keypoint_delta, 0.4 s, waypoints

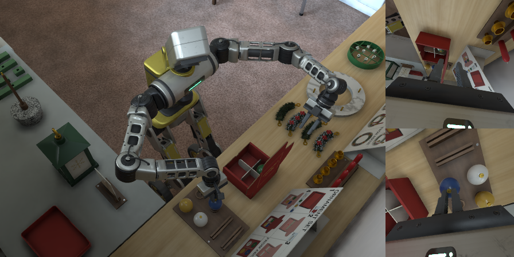R 78 1355 545, 12 98 -17, -82 0 -57, 10. L 455 1231 794, -41 82 -40, 71 0 -71, 30. Base. Camera 2299, -1 84 54, 100 1 0

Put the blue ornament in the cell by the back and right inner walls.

R556440534496501497504501502 L500500500 B500500500
